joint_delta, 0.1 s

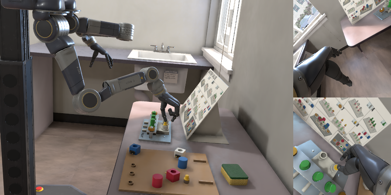R joints 18 32 -47 80 7 -69 28, 580 -103 80, 0 0 -100, 100 4 0, 7, tips 15 31 124, 15 63 125, 6 43 74, -10 40 66, -21 39 60. L joints 17 83 99 123 -54 -114 -136, 243 439 205, 0 0 -100, -100 0 0, 96, tips 15 12 123, 21 -106 124, 4 -106 125, -13 -107 122, -28 -104 102. Torso joints 577. Base. Camera 305 -1387 556, 12 95 -28, 99 -10 8

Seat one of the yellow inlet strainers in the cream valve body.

R500494499488497514500499t500500500i500500500m500500499r500500500l500500500 L497501500500500502503500 B500500500
